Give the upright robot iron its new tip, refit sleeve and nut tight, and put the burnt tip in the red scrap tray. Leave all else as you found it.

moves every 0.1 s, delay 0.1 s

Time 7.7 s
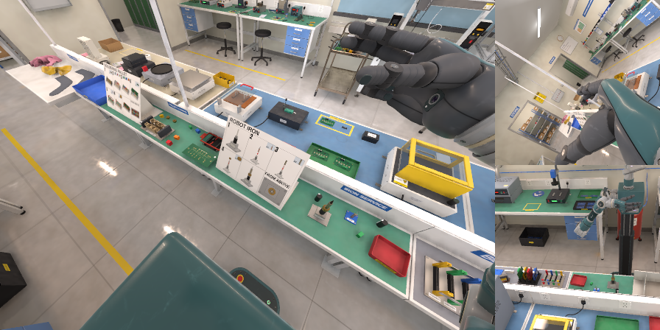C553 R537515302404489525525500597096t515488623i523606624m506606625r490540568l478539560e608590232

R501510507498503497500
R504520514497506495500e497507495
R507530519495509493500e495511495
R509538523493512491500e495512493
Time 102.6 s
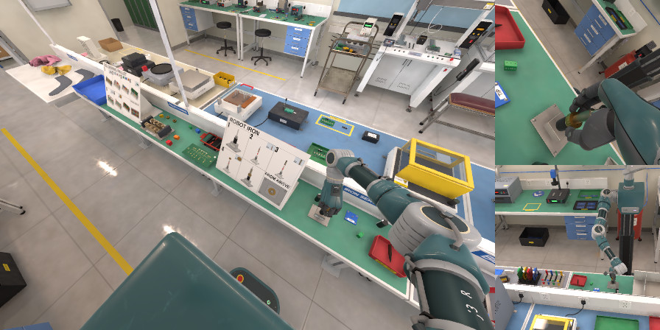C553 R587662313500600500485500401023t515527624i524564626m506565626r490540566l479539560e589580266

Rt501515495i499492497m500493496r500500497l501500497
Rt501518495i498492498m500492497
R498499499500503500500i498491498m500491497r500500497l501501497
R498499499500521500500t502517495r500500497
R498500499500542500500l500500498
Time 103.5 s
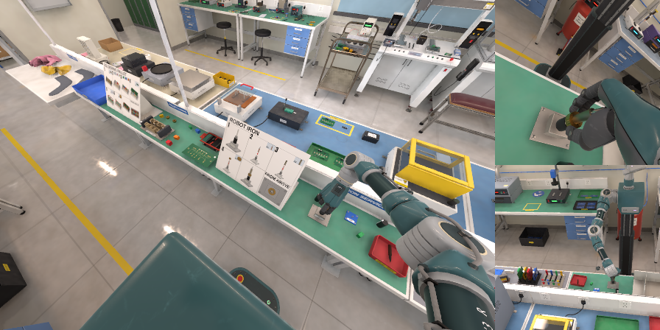C553 R587662313500600499417500445020t515528624i524563626m507564625r490540559l479540554e598585254

R499500500501556500500e528509450
R499500499501557500500r500501499l500501498
R499500499500557500500e523501447
R499500500500556500500
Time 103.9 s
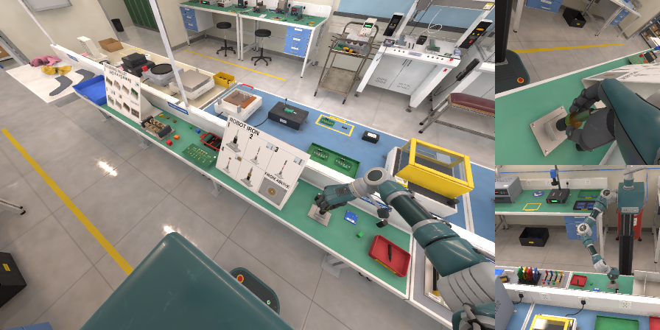C553 R587662314500600499406500535020t515529624i524563626m507564625r490541557l478541551e609587233

R499500499500548499500r499501499
R498500499501540499500
R498501499501536499500
R498501499500535500500e501504481
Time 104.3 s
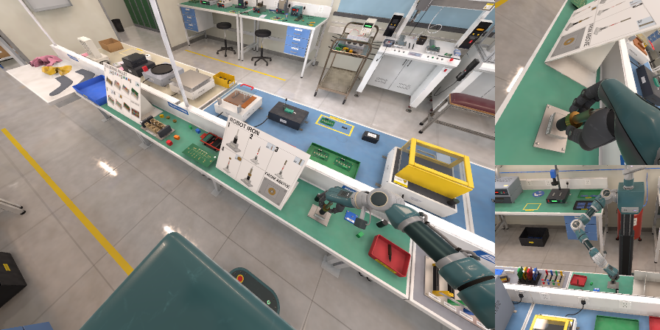C553 R587662314500600500446500584020t515529624i524563626m507564625r490542556l478542551e614585220

R498500499500534500500e493519480
R497500499500534500500e486531479
R497500500500538500500e476543481
R498500500500545500500e465552486
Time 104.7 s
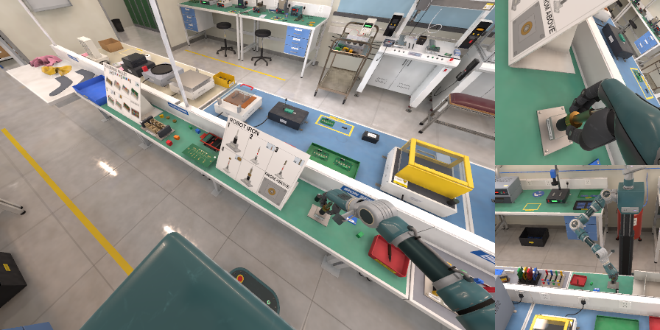C553 R586662314499600500494500600020t515529624i524563626m507564625r490542556l478542551e608597212

R498500500500551499500
R499500500499555499500
R499500500499557500500
R499499500499557500500
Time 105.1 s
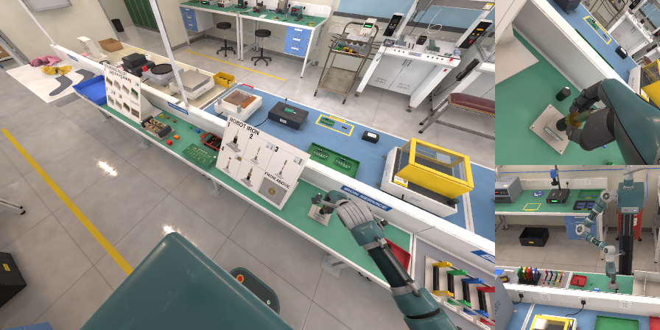C553 R587662314499600501566500575020t515528624i524563626m507564625r490542556l478542551e592615214

R499499500499557499500
R499499500499557499500e458515544
R498499500498550500500e469505543
R498499499498529500500
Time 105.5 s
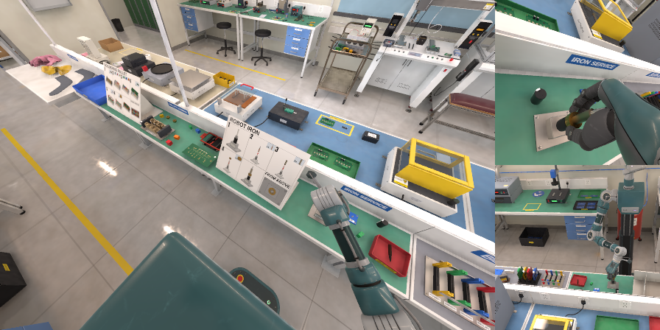C553 R587662313500600501599500513020t515528624i523563626m507564625r490542556l478542551e575622230

R498499499499510500500
R498499499499502500500
hold
hold
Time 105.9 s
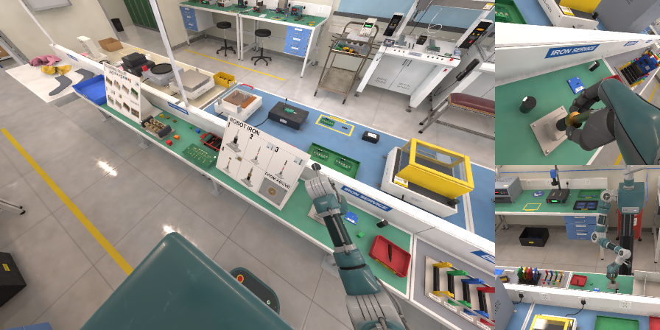C553 R587662313500600500600500496020t515528624i524563626m507564625r490542556l478542551e573622232

R498499500500499500500t501511497i499495498m499495498
R498499500500494500500t500503500i500499500m500499500
R499499499500475500500t500499500i500501500m500501500e520495481
R499499499500456500500t500498500i500501500m501501500
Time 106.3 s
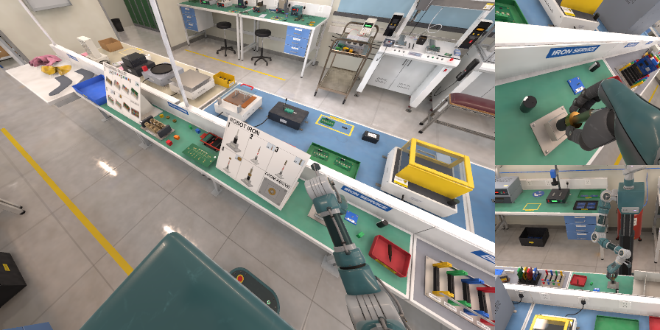C553 R587662313500600500599500512022t516527625i524564626m506565626r490542556l478542551e577621228

R498500499500446500500t500498500i500502500m500502500e542483460
R498500500501443500500t500498500i500502500m500503500
R498500500501443500500t500496500i500507500m500505500r500499502l500499501
R497500499501443500500t499498500i500506500r501497503l501497503
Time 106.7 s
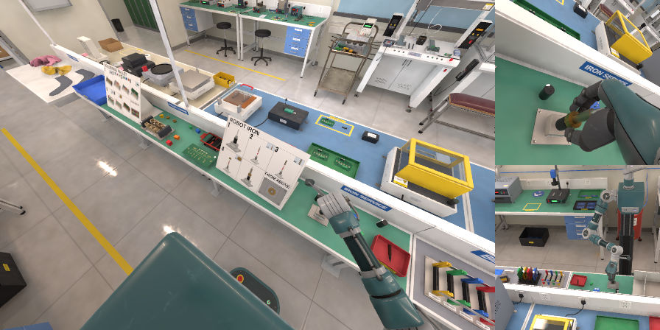C553 R587662314500600499560500580028t516524624i524567626m506568626r490542557l478541551e594613214

R497499499500445501500i500504500r500499506l501498505e538462486
R498499500500448501500r500499504l501499503e539453500
R499499500501454501500i500499500r500500503l500500502e536449511
R501499500501461501500r500500502l500500502e528454516
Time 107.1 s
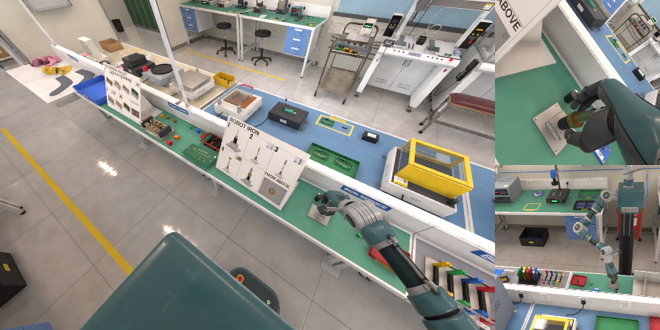C553 R586663314501600499488501599033t515523624i524571626m507570626r490540562l479539555e609595213

R502498499501465501500r500500502
R501498500500466501500r500500502
R499499500500465500500r500500502l501500502
R498499501501464500500r500500502
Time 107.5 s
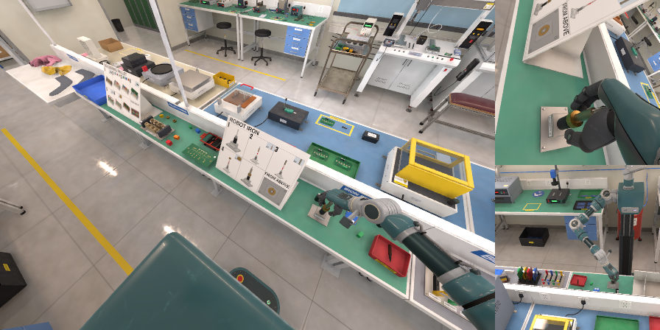C553 R587662313501600499446501584032t515523624i524570626m507570626r490540564l478539557e613586220

R499499501501460501500r500500502
R499499501500452501500l500500501
R498499500500446500500
R498498501500443500500e478495555
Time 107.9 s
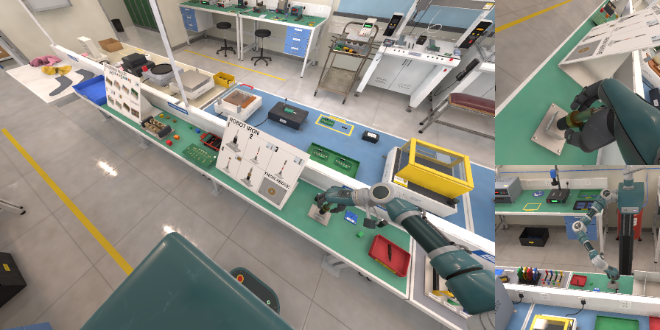C553 R587662314500600500406500535032t515523624i524570626m507570626r490540566l479539559e607589235

R498499500500443499500
R499498500500443499500
R499499499499443499500e469486551
R499499499499443499500
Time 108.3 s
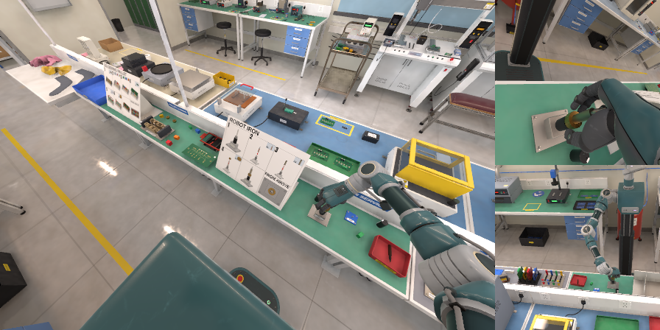C553 R586662313499600501411499454032t515523624i524570626m507570626r490540566l479539559e596585256

R500499499500444498500
R500499499500444498500
R500499499500454498500e488491517
R500499499499475499500
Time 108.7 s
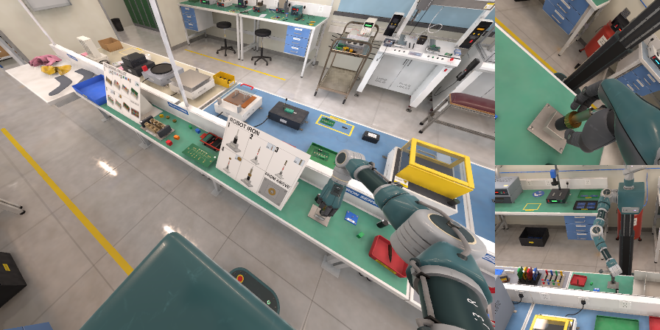C553 R587662313499600500478500402032t515523624i524570626m507570626r490540566l479539559e590581265

hold
hold
R499500499500500499500
Rt500505500i500493500m500494500
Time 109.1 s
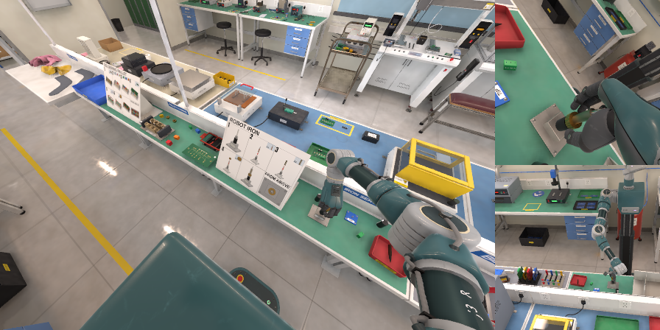C553 R587662313499600500485500401032t515523624i524570626m507570626r490540566l479539559e589580266

hold
Rt500505500i500493499m500494499
Rt500501499i500497499m500499499
Rt501507498i499495498m500496498r500500499
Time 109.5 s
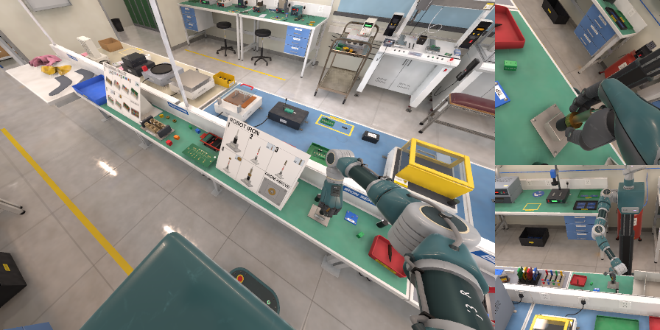C553 R587662313500600500485500401023t515526624i524564625m507565625r490540566l479539559e589580266

R498499500t501514496i499493498m499494497r500500497l500500498
R498499500t502518495i499491498m499491497l501500497
Rr500500497
R498499500500510500500i498491497r500500497l501501497
R498499500500532500500t501516495r500500497
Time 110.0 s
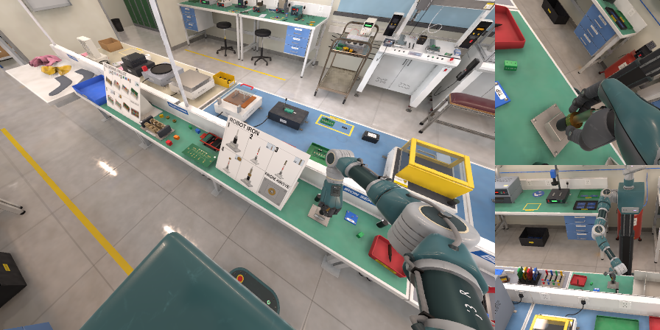C553 R587662313500600500479500402020t515529624i524563626m506565625r490540562l479539556e589581266

R498499499500550500500t500514496i498493497m500493497r500500497l500500498
R498499499500556500500t500510498i499494498m500494498r500500497l500500498
R498500499501556500500l500500498e526507468
R498500500501556499500r500501497l500501498
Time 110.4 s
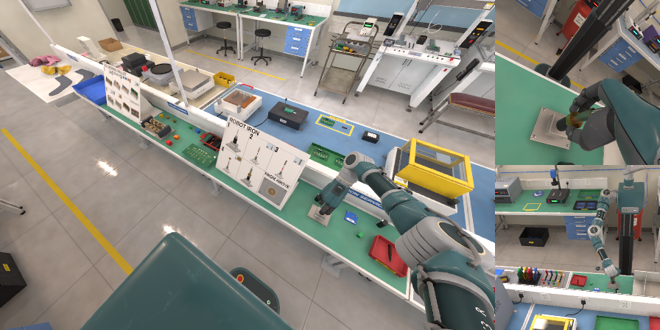C553 R587662313500600500417500445021t515528624i524563625m506565625r490540559l479540553e596585256

R498499500500556500500t501513496i499493498
R499500500500557500500t501515496i498492498m500492497l500501499e527506449
R499500500500557500500t501516495r500501499l500501499
R499500499500556500500i498491498
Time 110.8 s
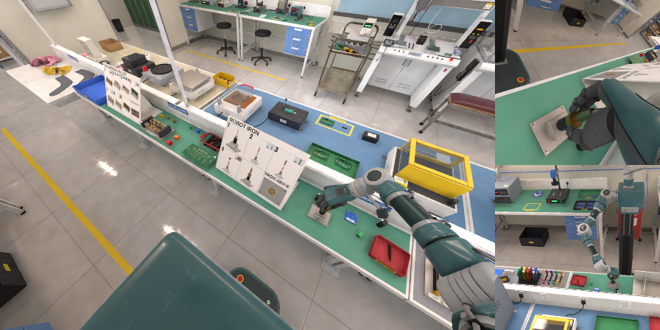C553 R587662314501600499403501525020t515528624i524563625m506564625r490541557l478541552e608587236

R499500499501552500500t502516495r499502499l500501499e516496456
R499500500501544500500i499491497
R499500499500537500500
R498500499500534500500e505498481
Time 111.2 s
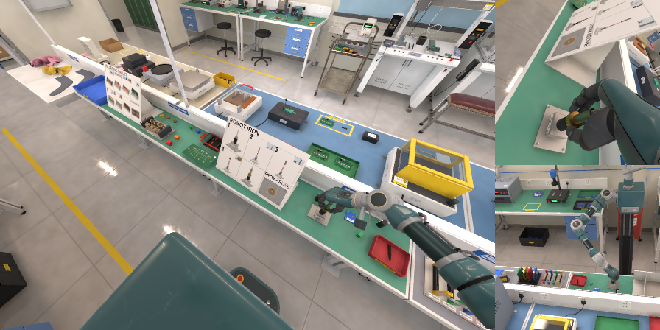C553 R587662314500600499445500583020t514529624i524563625m506565625r490543556l478542551e613585221

R498500499500534500500e498511480
R497500499500534500500t502513496i498493498e490525479
R497500500500535500500t503512497m500493497e482535480
R497499500500540499500t504514496m499492497e470548482
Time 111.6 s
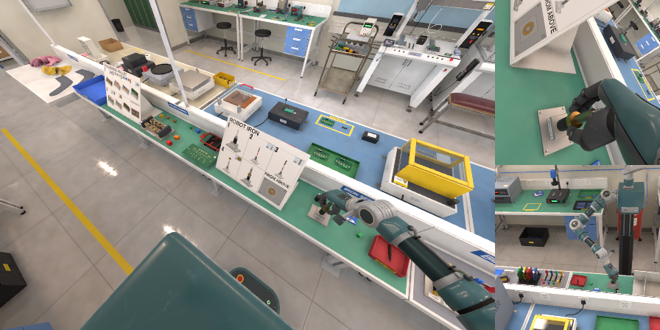C553 R586662314499600500485500599020t513528624i524562625m507565625r490543556l478542551e610594213

R499499500500548499500t504517496i498492498m499491497e463551489
R499500500499553500500
R499499500499556500500
R500499500499557499500t503516495
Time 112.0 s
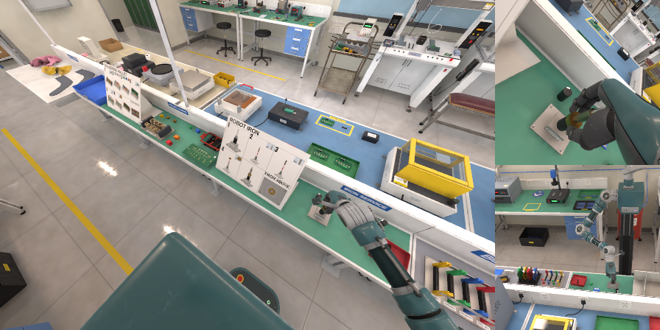C553 R587662314499600500556500583020t515529624i524563626m506565625r490543556l478542551e594613212

R500500500499558499500
R499499500499558499500e457521542
R499499500498557500500
R498499499498542500500e475503537
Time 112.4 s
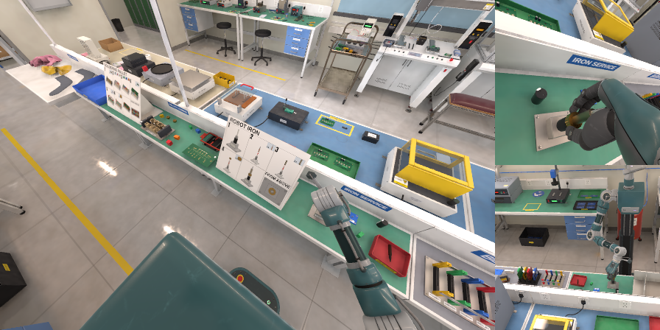C553 R587662314499600501599501514020t515528624i523562626m506563625r490543556l478542551e576622228

R497499499498520499500
R498499499
Rt502512497i499494498m501495498
Rt501511497i499495498m501496498
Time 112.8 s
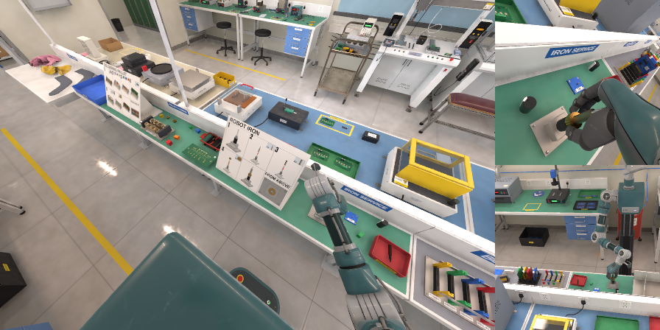C553 R587662313500600500600500496021t515528624i523563626m506564625r490543556l478542551e574622232

Rt500506499i500497499m500498499
R498499499500498500500t499500500i500499500m499499500
R499499499500484500500t500499500i500501500m499500500
R499499499500462500500t500499500i499501500m500501500
R498500499500448500500t500498500i499502500m500502500e540486461
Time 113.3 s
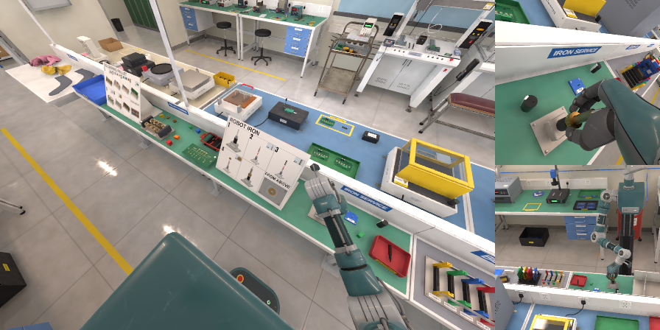C553 R587662313500600500599500513024t515526625i524564626m506565626r490543556l478542551e579621226

R498500499500444500500t500497500i500503500m500503500
R498500500501443500500t500496500i500507500m500505500r500498503l500499501
R497500500501443501500t500498500r500498506l501498505
R497499499500444501500i500503500r500498506l500498504e540463481
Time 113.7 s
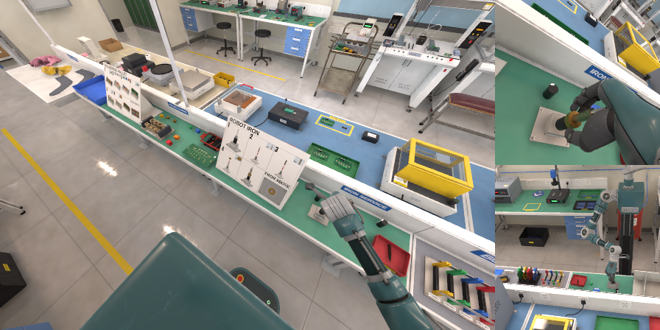C553 R587663314501600499558500581032t515523624i523569626m506569626r490541557l478541551e596611212

R498499500501446501500r500500503l501498506e539457494
R499499500501451501500r500500502e537450507
R500498500501459501500r500500502l501500504e531450516
R501498500501464501500
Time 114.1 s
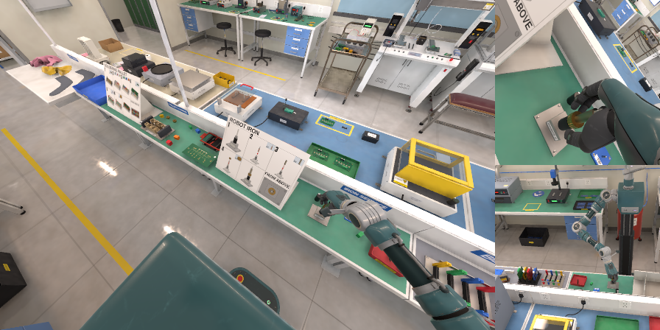C553 R586663314501600499480501598033t515523624i523571626m506571626r490540563l479539558e611592214

R501499499501466501500r500500502
R500499500500465500500r500500502
R499498501500464500500
R498498501501462501500
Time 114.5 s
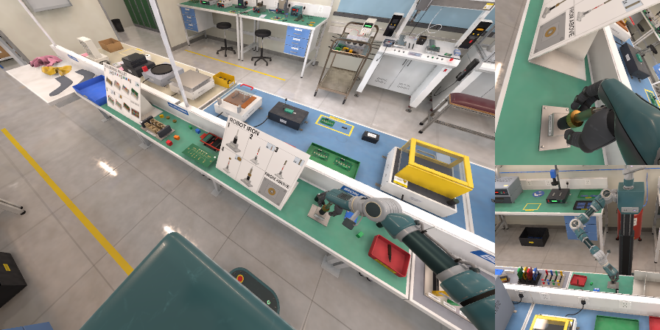C553 R587663313501600499440501580033t515523624i523571626m506571626r490540565l479539560e612587222

R498499500501455501500
R498499500500448500500
R499499501500444500500e481497554
R499499501500443500500
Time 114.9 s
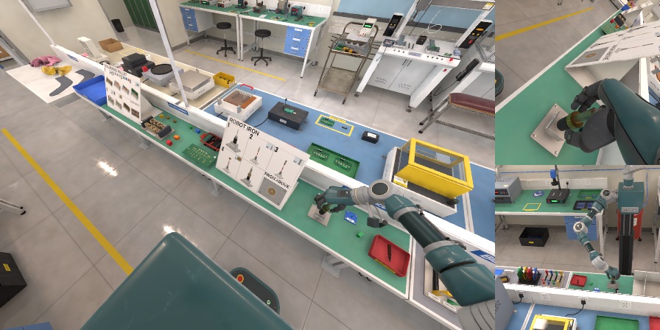C553 R587662314500600500403500523033t515523624i523571626m506571626r490540566l479539560e606589238

R499498500500444499500
R498499499500444499500e470488553
R499499499500443499500
R500498500500443498500
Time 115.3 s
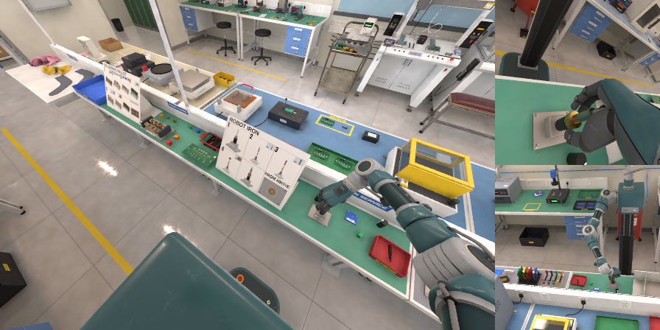C553 R586662313498600501424500435033t515523624i523571626m506571626r490540566l479539560e595584258

R500499499499443498500e476490530
R500499499499447498500
R500499500500467498500
R500499499500488499500
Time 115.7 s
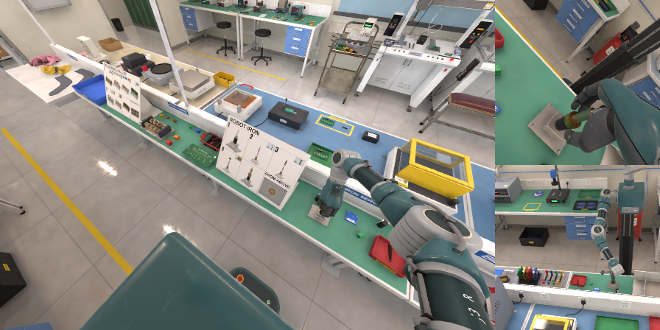C553 R587662313499600500480500402033t515523624i523571626m506571626r490540566l479539560e589581266

R500500499
hold
Rt500503500i500496500m501497500
Rt500505500i500493500m501494500
